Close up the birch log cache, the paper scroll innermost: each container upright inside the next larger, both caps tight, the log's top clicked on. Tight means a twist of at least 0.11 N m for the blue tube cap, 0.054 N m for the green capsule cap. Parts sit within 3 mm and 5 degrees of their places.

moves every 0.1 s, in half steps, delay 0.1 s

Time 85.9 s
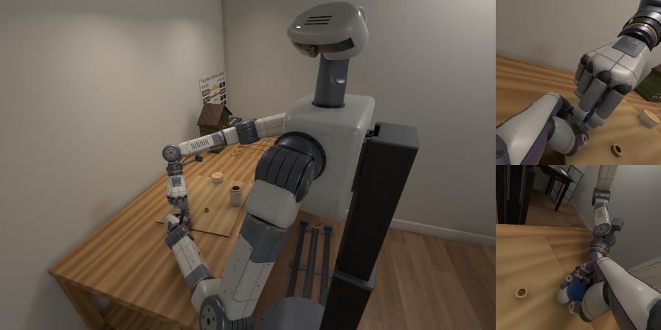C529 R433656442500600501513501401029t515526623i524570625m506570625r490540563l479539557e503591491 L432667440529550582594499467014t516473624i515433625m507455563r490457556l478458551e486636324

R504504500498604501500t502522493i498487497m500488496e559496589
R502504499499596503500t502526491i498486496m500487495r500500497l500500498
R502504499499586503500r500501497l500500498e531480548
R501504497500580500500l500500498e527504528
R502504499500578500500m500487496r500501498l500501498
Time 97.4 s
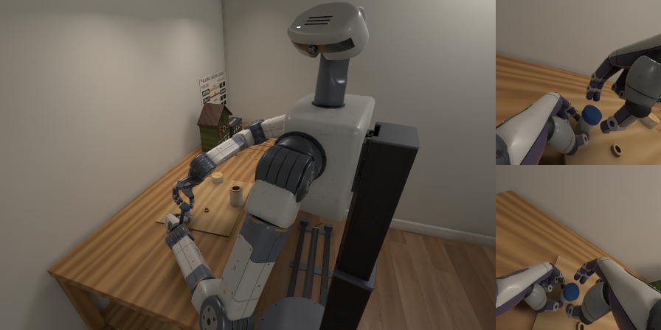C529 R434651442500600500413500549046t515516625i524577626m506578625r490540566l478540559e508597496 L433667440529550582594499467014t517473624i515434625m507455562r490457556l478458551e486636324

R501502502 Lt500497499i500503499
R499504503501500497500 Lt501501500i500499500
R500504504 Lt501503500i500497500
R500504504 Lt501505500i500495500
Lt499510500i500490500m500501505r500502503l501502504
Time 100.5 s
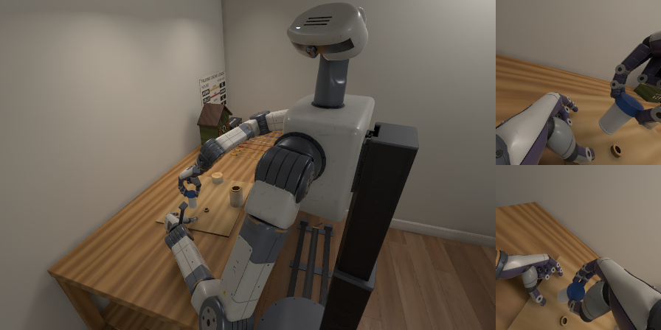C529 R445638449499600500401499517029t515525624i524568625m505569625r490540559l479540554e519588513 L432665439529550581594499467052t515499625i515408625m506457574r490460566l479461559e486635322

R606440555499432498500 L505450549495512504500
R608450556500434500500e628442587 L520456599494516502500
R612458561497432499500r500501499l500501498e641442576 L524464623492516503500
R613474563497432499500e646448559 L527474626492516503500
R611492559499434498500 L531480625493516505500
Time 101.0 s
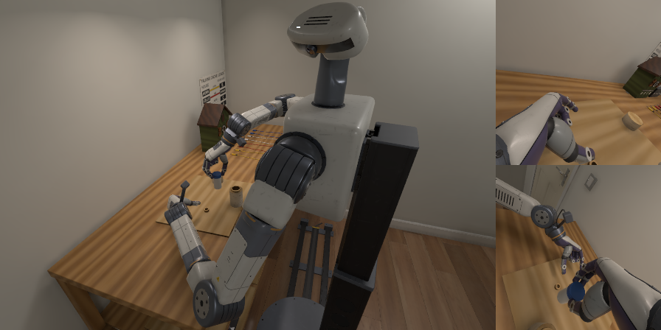C529 R472626463500600500408500461028t515525624i524568625m505569625r490541557l478541551e551575533 L436655460537555575590499456052t515499625i515408625m506457574r490460566l479461559e479637340

R589516546499444498500r500501499 L531482625493514505500
R555540529497460499500 L531486625493514505500
R522546513497478499500 L531492623493514505500
R507532506499490498500 L531498625493516505500
L534508622493516505500
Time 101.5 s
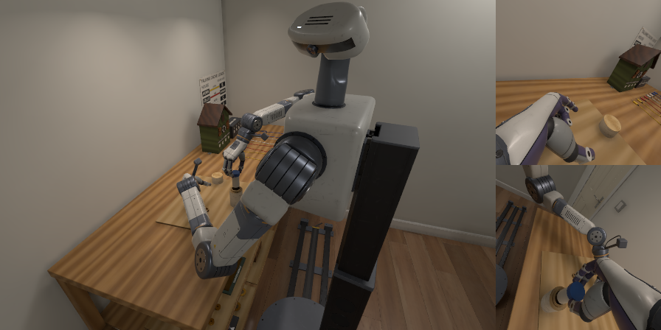C529 R484633469500600499424500435028t515525624i524568625m505569625r490542556l478542551e566574536 L444652490545560566583500444052t515499625i515408625m506457574r490460566l479461559e475635368

L539516618493514505500
L538530597495512504500e495462589
L533542571497508503500e486464561
L518542538e486474531
L507526514e492490512
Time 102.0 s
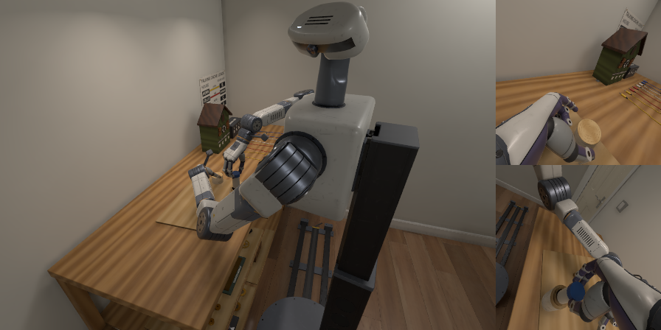C529 R485633470500600500424500435028t515525624i524568625m505569625r490542556l478542551e566574536 L453660512549564559577500436052t515499625i515408625m506457574r490460566l479461559e472626388

Le498498501
hold
hold
hold
R500500500
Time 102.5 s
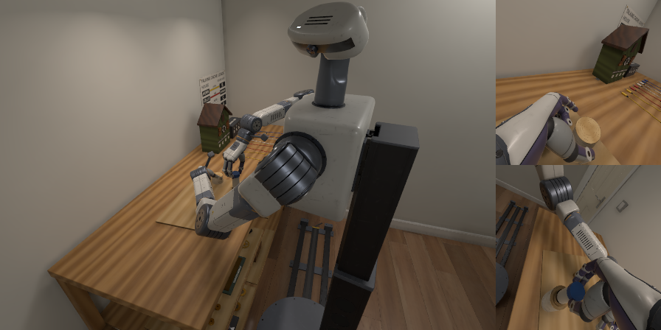C529 R485633469500600500424500435028t515525624i524568625m505569625r490542556l478542551e566574536 L453661512549564559577500437052t515499625i515408625m506457574r490460566l479461559e472626388

hold
L500502500
R499504498501500502500 L504512505e495494504
R499508498500500504500 L510522509501502502500e490490508
R499510498 L510528511e492488512
R500508500501500502500 L508526510e496490512
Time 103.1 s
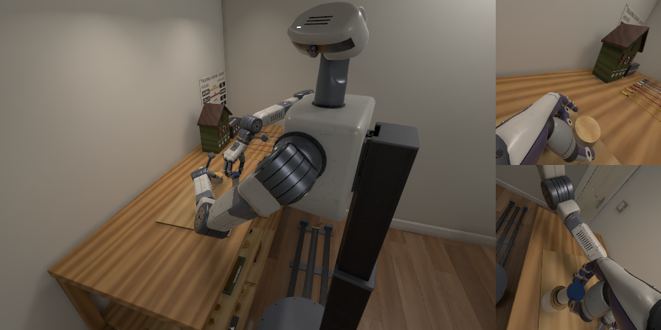C529 R484634469499600500424499435028t515525624i524568625m505569625r490542556l478542551e567575536 L454664513549564559577501436052t515499625i515408625m506457574r490460566l479461559e471624390

R500508500 L508518510e498490511
R500512500 L507514506e497492510
R500522500 Le498496505
R500534500 L501502502
R500540500
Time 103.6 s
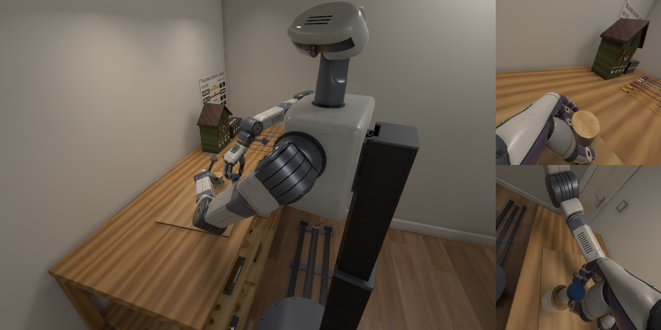C529 R484638469498600500424499435028t515525624i524568625m505569625r490542556l478542551e566577536 L455668514549564559577501436052t515499625i515408625m506457574r490460566l479461559e470623391

R500536500
R500532500
R502528499 L500500500
R499524498
R500518500
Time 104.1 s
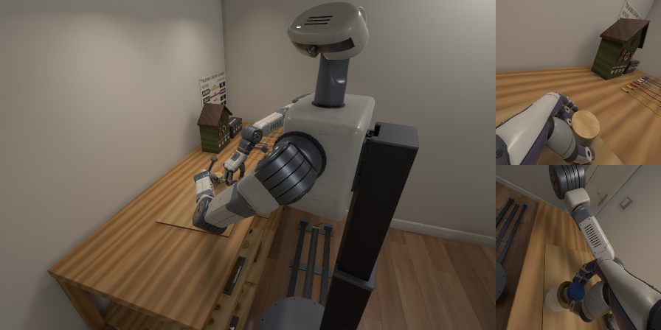C529 R484646469498600500424499435028t515525624i524568625m505569625r490542556l478542551e566580535 L455668515549564559577501436052t515499625i515408625m506457574r490460566l479461559e470623392

hold
hold
hold
R500500500t501522493i498488497m501489496 Lt500495500i500507500
Rt500508498i499496499m500496499 Lt500489500i500514500
Rt500499500i500501500m500501500 Lt500489500i500513500
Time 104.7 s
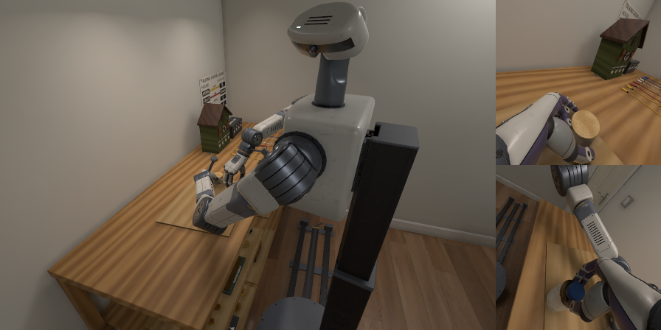C529 R484648469498600500424499435029t514525624i524569625m506569625r490542556l478542551e566581535 L455668515549564559577501436047t515496625i515412625m506457574r490460566l479461559e470623392

Rt501497500i500503500m499503500 Lt500490500i500506500
Rt501496500i500505500m500505500 Lt500501500
Rt501492500i500509500m500508500r500500503l500499504 Lt500495500i501508500m500500499r500500499l500500499
Rt500494500i500506500m501505500r500499504l500499503 Lt501487499i502517498m501500497r500500497l500500497
Rt500497500i500503500r500498507l501498506 Lt501481498i502520497
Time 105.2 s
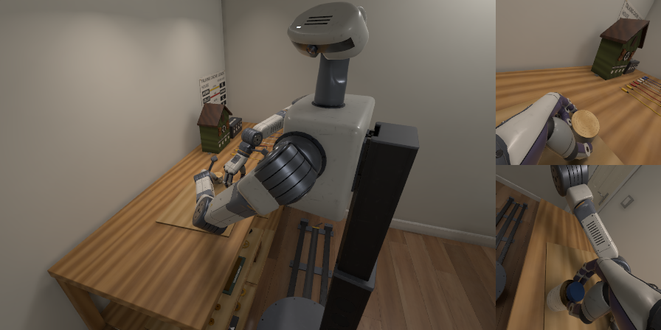C529 R484648469498600500424499435044t515518624i524576625m505577625r490542558l478541553e566581535 L455668515549564559577501436036t515490625i515422625m506457573r490460565l479461559e470623392

R500494500l500499503 Lm500500497r500500497l501500497
R501470502500504500500r500500504l500500503 Lt501478497i502520496m500500497r500500497l501499498
R504446511500508500500r500500502l500500502 Lm500500497l501499498
R515446546499518498500r500500502e546464509 Lm500500497r500500497l500500498
R528462581499528498500e577460508 Li502521496m500500497l500500498
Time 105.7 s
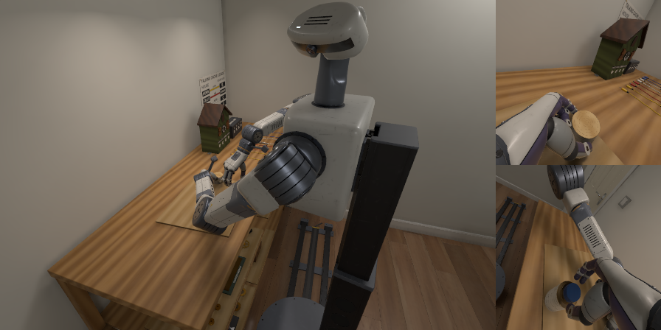C529 R485641470498600500422498438046t515516624i524578625m506577625r490540565l478540558e570577536 L455668515549564559577501436034t515489625i515423625m506457568r490460561l479460555e470623392

R537484606499536498500l501500501e594464501 Lt502478497m500500497r500499497l500500498
R538498608499536498500 L502494499
R530504593499530498500 L503462497500502500500m500499497r500499498l500499498e475486486
R523504575501524497500 L506428487500506500500e459484470
R513500540502514499500 L518402461500512500500e451490443
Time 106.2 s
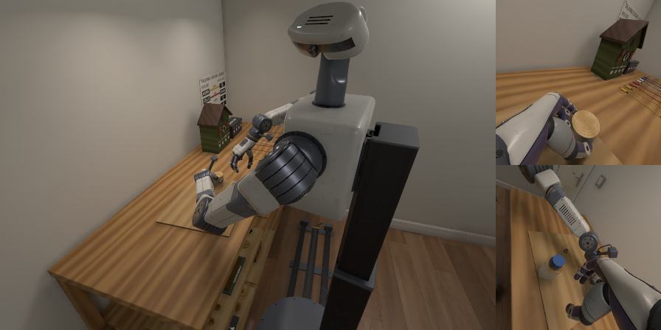C529 R493638494500600499408499461046t515516624i524578625m506577625r490540566l479539559e589571535 L456663514549564559576501436034t515489625i514423625m506456564r490459557l478459552e466621389

L536402431499518498500m500499499r500499499l500499499e454500421
R500498500 L550406409500522500500e457500407
L559416399500522500500e469504405
L565426393499524498500r499498500e478504406
L568438390499524498500e480500405
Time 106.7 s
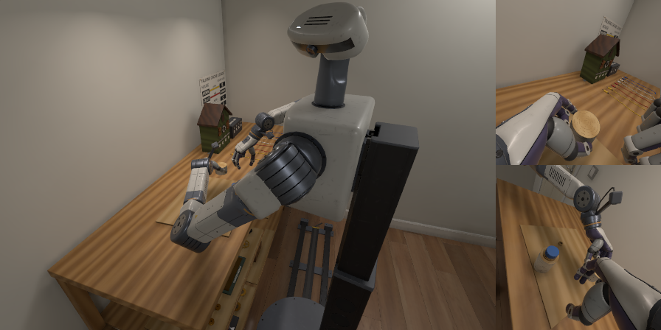C529 R494638498500600500406500465046t515516624i524578625m506577625r490540566l479539559e591570535 L466641495556565551567501425035t515489625i514423625m506455562r490458556l478458551e458622368

L568454385501524497500e482494400
L565478388501522497500
L550516416499520498500
L532544448500514500500
L514542480500508500500
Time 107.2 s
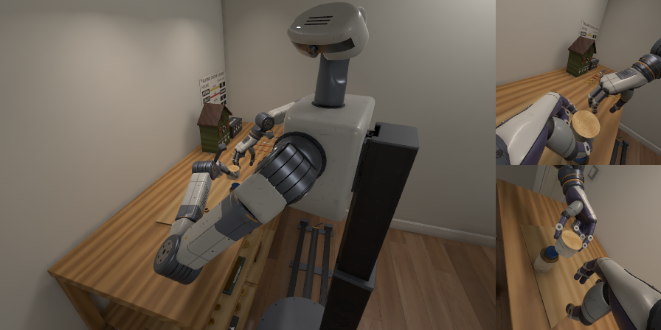C529 R494638497500600500406500465046t515516624i524578625m506577625r490540566l479539559e591570535 L481636470565565541553501415035t515489625i514423625m506455562r490457556l478458551e457622348

L504520494
L500504500
hold
hold
L499514498
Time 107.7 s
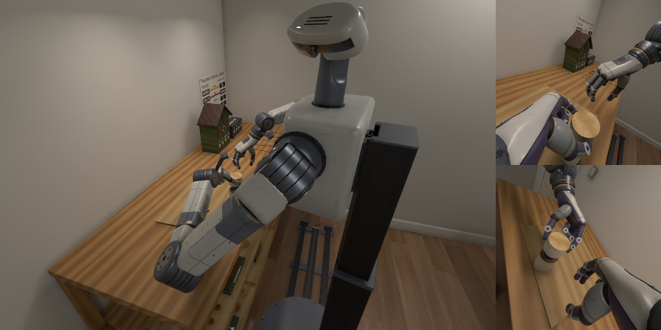C529 R494638498500600500406500465046t515516624i524578625m506577625r490540566l479539559e591570535 L482640469565564540551501414035t515489625i514423625m506455562r490457556l478458551e457622346

L497528499502500499500
L497534499
L499526498t500478497
L500514500
hold
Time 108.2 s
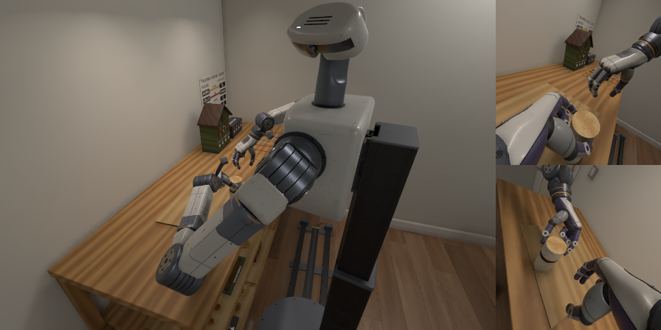C529 R494638498500600500406500465046t515516624i524578625m506577625r490540566l479539559e591570535 L482645468566564540551501414035t515488625i514423625m506455562r490457556l478458551e459624345

hold
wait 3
L500504500
L500508500
L500512500
L500512500
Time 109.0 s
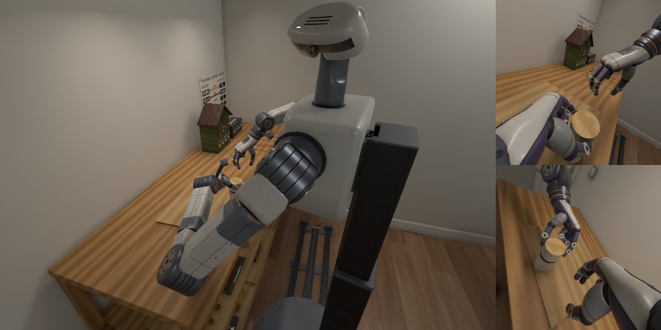C529 R494638498500600500406500465046t515516624i524578625m506577625r490540566l479539559e591570535 L482647468566564540551501414035t514488625i514423625m506455562r490457556l478458551e459624345

Lt503478497
hold
L500504500
hold
Lt500478497
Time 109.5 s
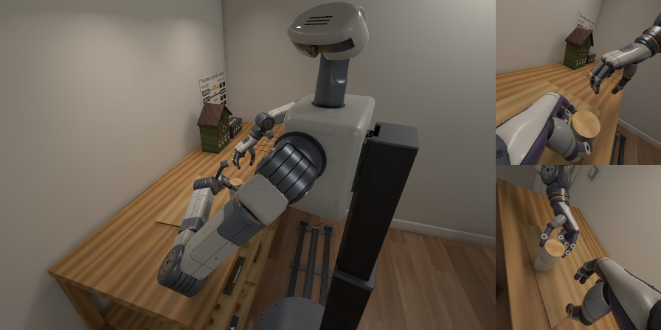C529 R494638498500600500406500465046t515516624i524578625m506577625r490540566l479539559e591570535 L482648469566564540551502414035t516489625i515423625m506455562r490457556l478458551e459624345

L502508499t500472494i503527493
L502514499t501470494i504529492
L500518500t500470494
L500522500
L502522499
hold
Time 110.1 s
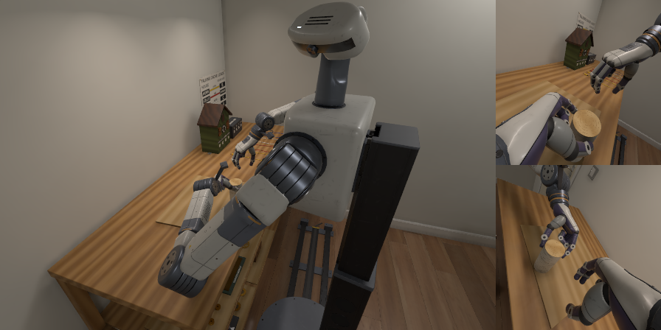C529 R494638497500600500406500465046t515516624i524578625m506577625r490540566l479539559e591570535 L481649468566563541551502414034t518488625i516424625m506455562r490457556l478458551e460625345

L503510501
L503498501
L504490500t496470493
L503484501
L501484502
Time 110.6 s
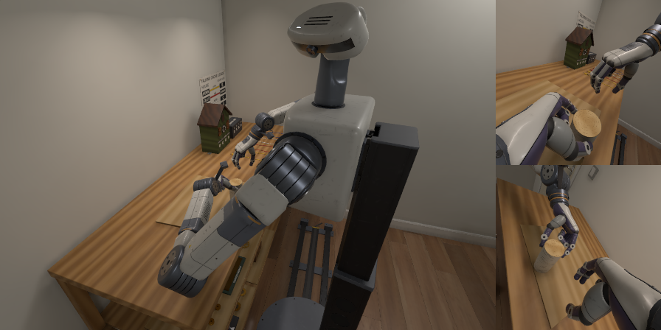C529 R494639498500600500406500465046t515516624i524578625m506577625r490540566l479539559e591570535 L482648468566564540551501414034t514488624i515424625m506455562r490457556l478458551e460625345

Lt503470494
hold
Lt507471495
Lt506472495i503527493
hold
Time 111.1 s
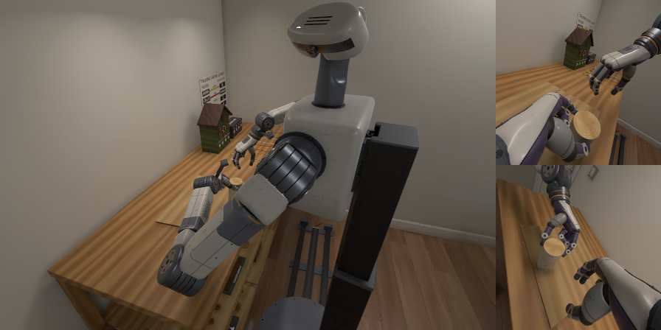C529 R494638498500600500406500465046t515516624i524578625m506577625r490540566l479539559e591570535 L482646469566564540551501414034t513488624i515424625m506455562r490457556l478458551e459624346

hold
Li503526494
hold
hold
Lt504474496i504524494
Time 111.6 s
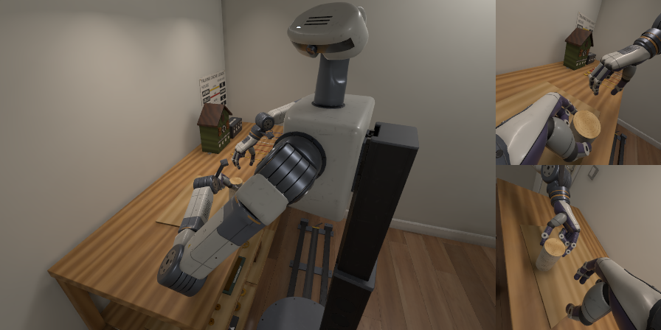C529 R494638498500600500406500465046t515516624i524578625m506577625r490540566l479539559e591570535 L482646469566564540551501414034t514488624i514424625m506455562r490457556l478458551e459624346

L500502500t504476496i504523494
L500506500t503477497i503522495
L502508499t503476497
L502506499t503473496i503524494
L500504500t503471495i503525494
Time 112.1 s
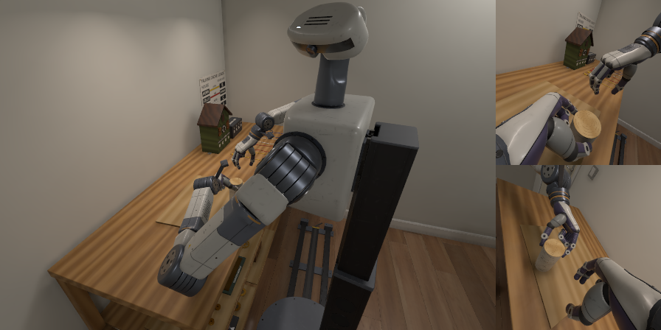C529 R494638498500600500406500465046t515516624i524578625m506577625r490540566l479539559e591570535 L482647469566564540551501414034t515489625i514424625m506455562r490457556l478458551e460625345

Lt503470494i503527493
hold
Li504527493
hold
Lt501485499i502514498
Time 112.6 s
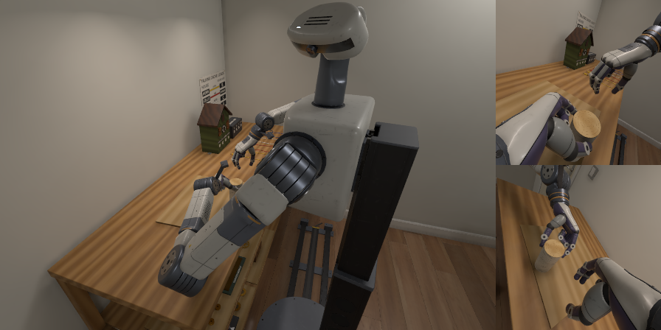C529 R494638498500600500406500465046t515516624i524578625m506577625r490540566l479539559e591570535 L482648469566564540551502414036t515490625i513423625m506455562r490457556l478458551e460625346

Lt499500500i499500500
Lt500502500i500498500
Lt500504500i500496500
Lt500509500i500489500m500501503r500501502l500501501
Lt500517499i501478499m500501506r500502506l501503503
Lt500511499i501482499r500501504l500501504
Lt500504500i501492500m500500506r500503504l500501503
Li501501500m500500505r500501504l501501505
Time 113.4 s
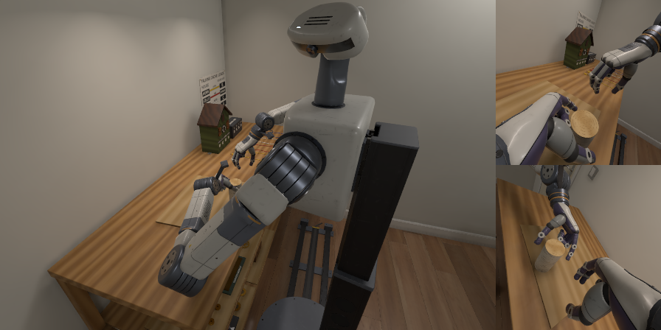C529 R494638498500600500406500465046t515516624i524578625m506577625r490540566l479539559e591570535 L482648469566564540551501414061t515505624i514401625m506456568r490458561l478460554e460625345

Lm500501505r500501504
L492488495l501500504
L477466485m500500502r500500502
L454448472m500500502
L432442459m500500501
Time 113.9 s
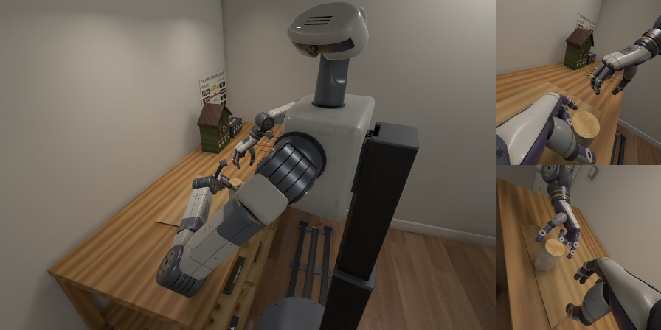C529 R494638498500600500406500465046t515516624i524578625m506577625r490540566l479539559e591570535 L479644467566564540551501414059t514503625i515403625m506457574r490460566l479461559e457621343

L421448453
L424454456
L445468467
L473484484
hold
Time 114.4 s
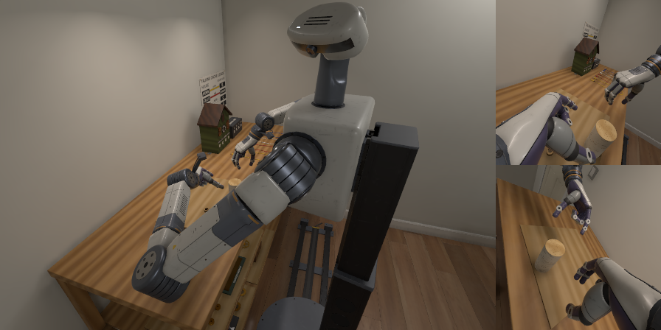C529 R494638497500600500406500465046t515516624i524578625m506577625r490540566l479539559e591570535 L463633457565564540551501414059t514503625i515403625m506457575r490460566l479461560e451613335

hold
hold
hold
hold
hold
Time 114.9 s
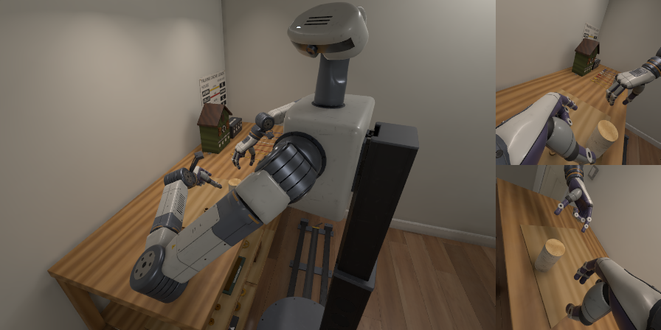C529 R494638498500600500406500465046t515516624i524578625m506577625r490540566l479539559e591570535 L462633457566564540551501414059t514503625i515403625m506457575r490460566l479461560e451613335

hold
L500500500
hold
hold
hold
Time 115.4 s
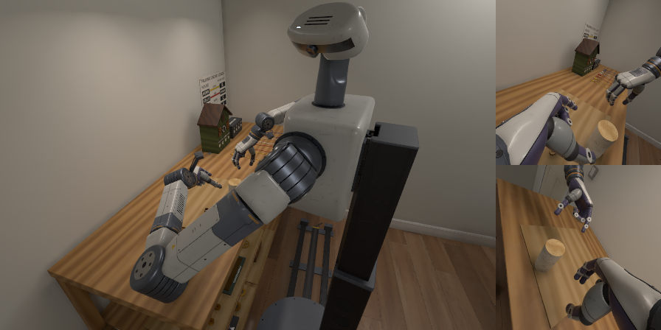C529 R494638498500600500406500465046t515516624i524578625m506577625r490540566l479539559e591570535 L462633457566564540551501414059t514503625i515403625m506457575r490460566l479461560e451613335

done
